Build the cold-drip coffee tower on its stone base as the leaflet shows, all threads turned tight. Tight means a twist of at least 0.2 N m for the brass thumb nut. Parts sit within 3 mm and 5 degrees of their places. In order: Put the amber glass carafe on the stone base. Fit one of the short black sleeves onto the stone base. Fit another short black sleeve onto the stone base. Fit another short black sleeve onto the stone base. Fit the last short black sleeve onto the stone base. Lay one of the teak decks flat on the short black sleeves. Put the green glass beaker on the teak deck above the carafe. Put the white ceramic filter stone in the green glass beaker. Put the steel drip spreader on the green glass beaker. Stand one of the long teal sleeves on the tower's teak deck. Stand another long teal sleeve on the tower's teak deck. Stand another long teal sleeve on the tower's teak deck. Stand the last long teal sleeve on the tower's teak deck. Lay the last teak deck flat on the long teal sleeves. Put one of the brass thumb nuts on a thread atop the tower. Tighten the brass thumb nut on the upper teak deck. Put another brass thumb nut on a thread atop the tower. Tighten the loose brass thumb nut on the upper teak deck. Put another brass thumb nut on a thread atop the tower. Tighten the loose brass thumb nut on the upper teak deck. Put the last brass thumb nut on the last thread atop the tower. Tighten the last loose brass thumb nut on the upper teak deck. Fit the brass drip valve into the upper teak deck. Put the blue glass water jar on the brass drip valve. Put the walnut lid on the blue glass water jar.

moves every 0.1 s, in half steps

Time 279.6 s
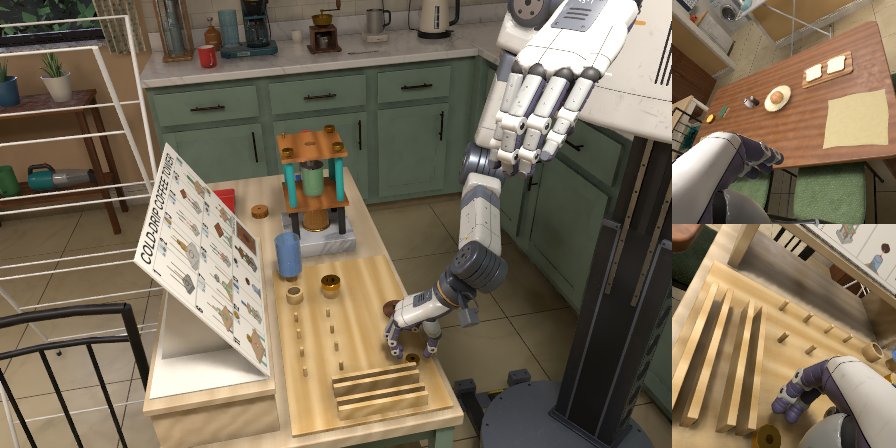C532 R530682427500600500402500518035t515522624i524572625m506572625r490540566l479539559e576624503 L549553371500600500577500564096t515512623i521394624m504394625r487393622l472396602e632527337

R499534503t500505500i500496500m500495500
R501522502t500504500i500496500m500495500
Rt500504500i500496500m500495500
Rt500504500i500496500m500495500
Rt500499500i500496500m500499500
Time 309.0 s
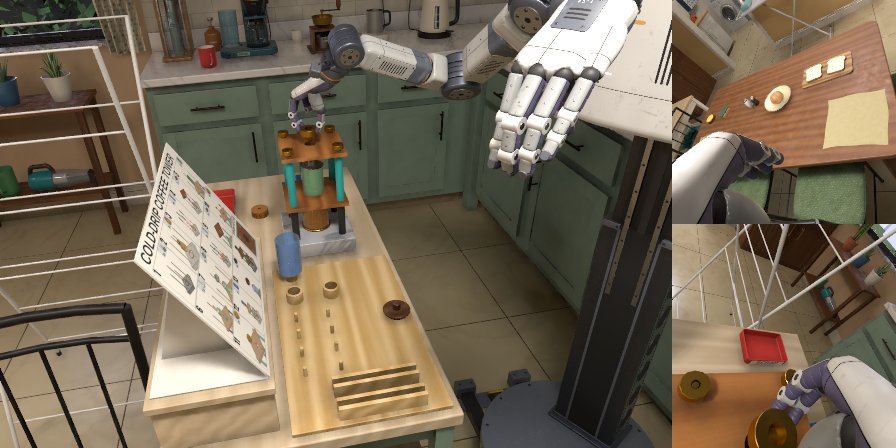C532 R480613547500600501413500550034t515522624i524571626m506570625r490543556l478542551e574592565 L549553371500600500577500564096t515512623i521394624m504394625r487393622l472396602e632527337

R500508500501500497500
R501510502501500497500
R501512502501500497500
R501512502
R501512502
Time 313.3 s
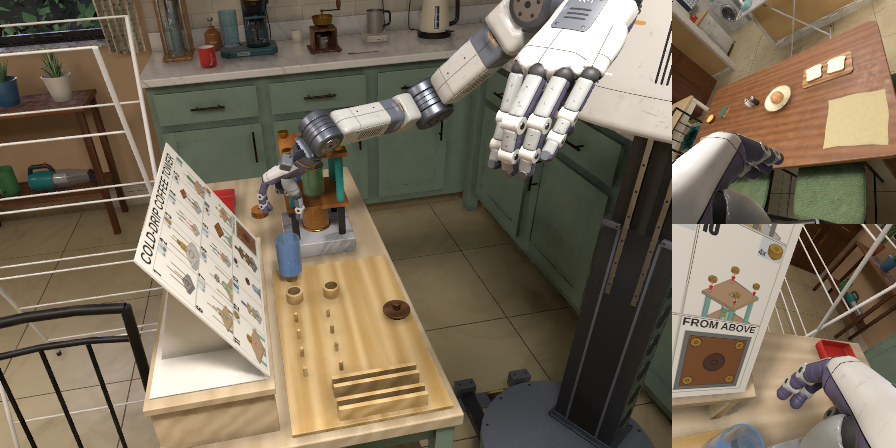C532 R465646500500600499413500549071t515504624i524590626m506589625r490540566l479539559e551600543 L549553371500600500577500564096t515512623i521394624m504394625r487393622l472396602e632527337

R506584490502504499500
R502550496502502499500
R501522497
hold
hold
hold
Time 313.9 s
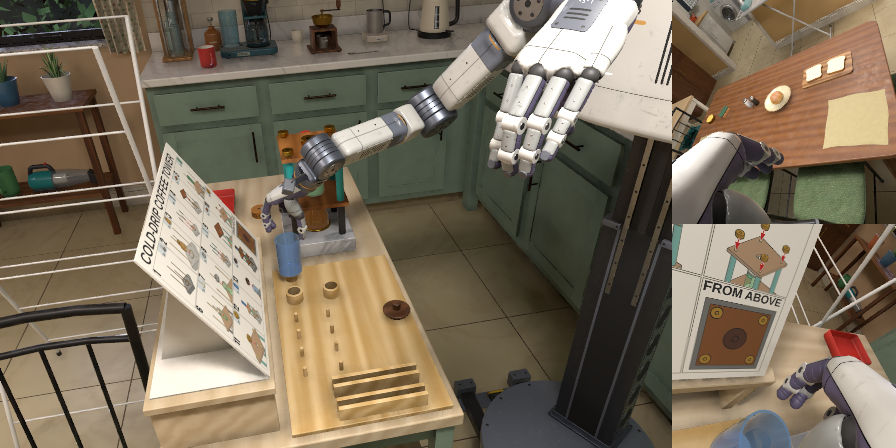C532 R466655499500600500413500550071t515504624i524590626m506589625r490540566l479539559e552604539 L549553371500600500577500564096t515512623i521394624m504394625r487393622l472396602e632527337

hold
R501516502
R499532503t500505500i500497500m500495500
R501542502
R500538500i500497500m500495500
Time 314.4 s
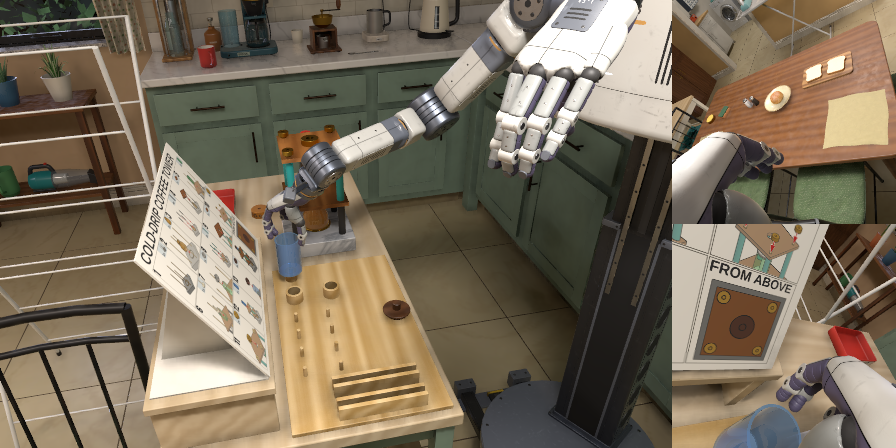C532 R466661499500600500413500550063t515508625i524587626m506585625r490540566l479539559e553605538 L549553371500600500577500564096t515512623i521394624m504394625r487393622l472396602e632527337

R500524500t500504500i500497500m500495500
R500510500t500504500i500496500m500495500
Rt500504500m500495500
Rt500504500i500496500m500495500
Rt500499500i500496500m500501500
Ri500496500m500501500
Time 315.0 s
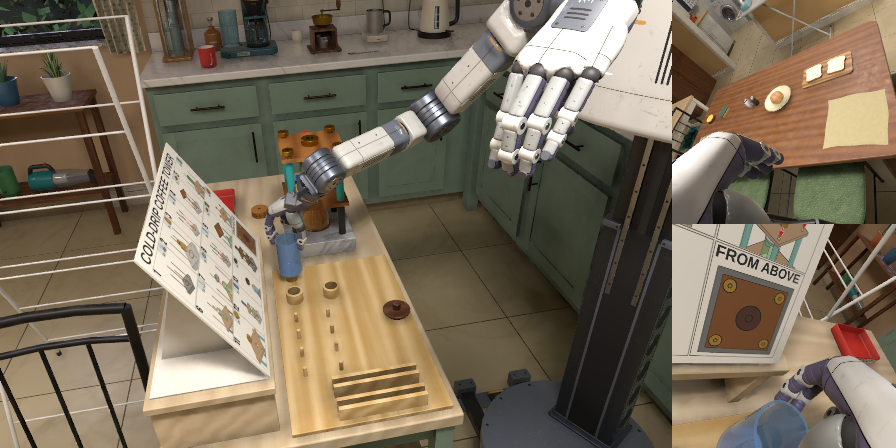C532 R466663499500600500413500550055t516511625i524581626m506580625r490540566l479539559e554606537 L549553371500600500577500564096t515512623i521394624m504394625r487393622l472396602e632527337

Ri500495500
Rt500503500i500499500m500498500
Rt500511499i499497499m500495499r500500498l500501499
R500488500t501518498i499494499m500492498r500500497l500500497
R500466500t501518498i499491499m500492498r500500497l501500497
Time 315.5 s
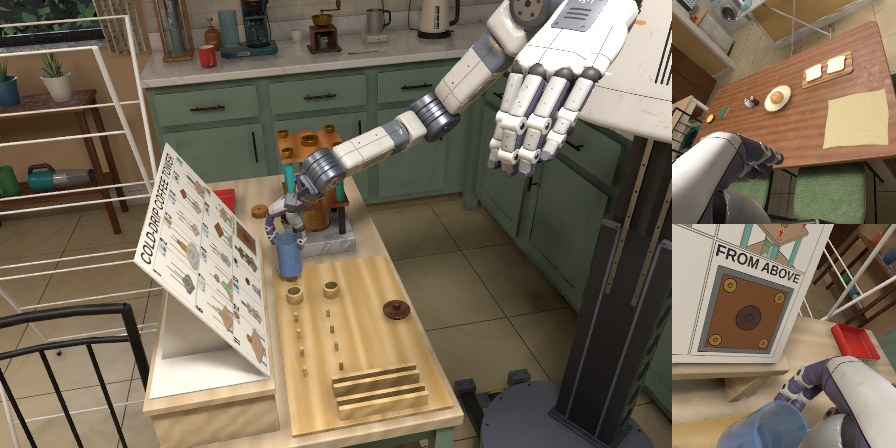C532 R466663499500600500413500550053t515512624i524580625m506580625r490540565l479539558e554606537 L549553371500600500577500564096t515512623i521394624m504394625r487393622l472396602e632527337

R498438501497500502500t501518498i499489499m500490498r500500497l501501497
R501416502493496504500r500500497l501501497e494476534
R505400504490494506500r500500497e498468545
R509388508488492507500r500500497l500500498e502464552
R514384513487490505500
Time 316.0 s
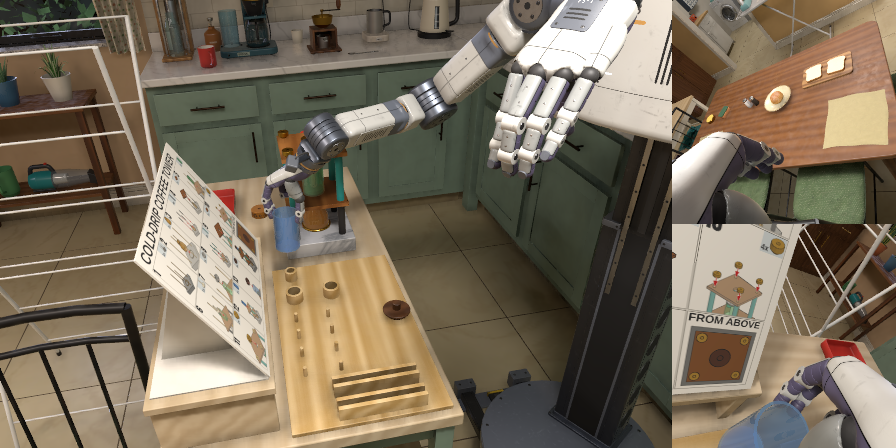C532 R466643500497600494412500547051t515513624i524578626m506579625r490540560l479540554e553600546 L549553371500600500577500564096t515512623i521394624m504394625r487393622l472396602e632527337

R519386517489490504500r500501498l500501498
R523388524490490503500
R527390531493490504500
R531394538497490502500r499501498l500501499
R534400547498492501500
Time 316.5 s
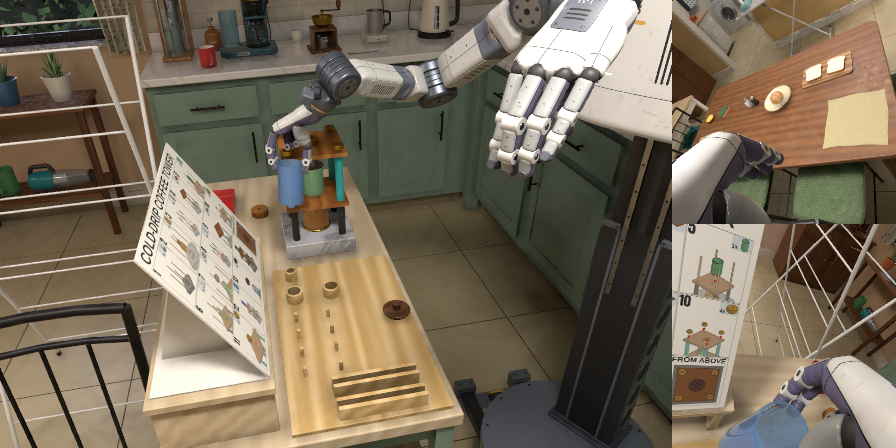C532 R471618505494599487409500540051t515512625i524578626m506579625r491541558l479541552e557592557 L549553371500600500577500564096t515512623i521394624m504394625r487393622l472396602e632527337

R534406559499494498500
R532416572503494498500r500502499
R527428584505494497500e528482528
R524442594509496495500
R518458603511498496500
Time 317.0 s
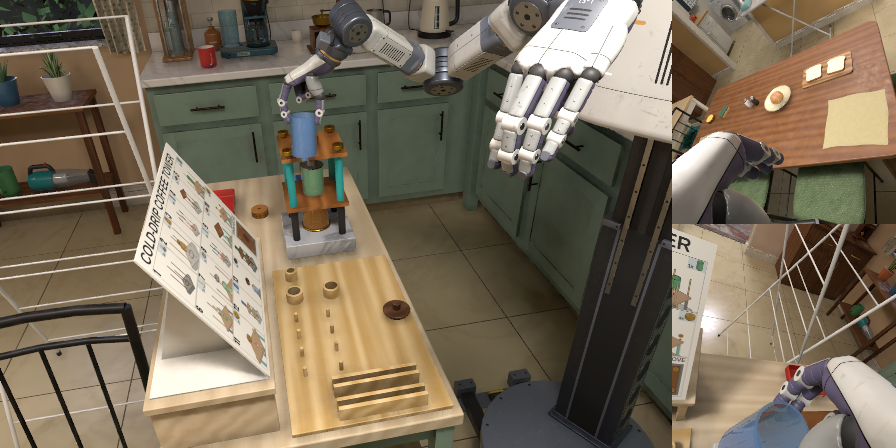C532 R479596524496599489406500535051t515512625i524578626m506579625r490543556l479542551e564588564 L549553371500600500577500564096t515512623i521394624m504394625r487393622l472396602e632527337

R508474611513498495500
R499490602513498495500
R494502586513500495500
R492506558511502496500
hold
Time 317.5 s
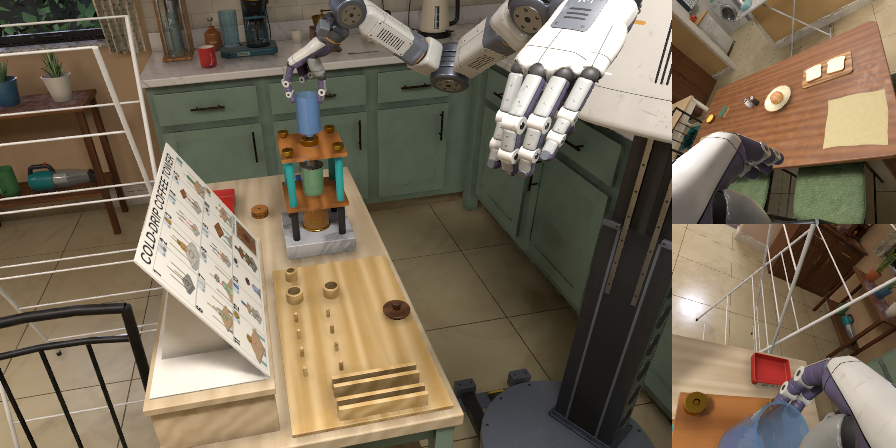C532 R480594546501600499406501534051t515512625i524578626m506579625r490543556l479542551e569587567 L549553371500600500577500564096t515512623i521394624m504394625r487393622l472396602e632527337

R497500506503500501500
hold
R502498499
hold
R502504499
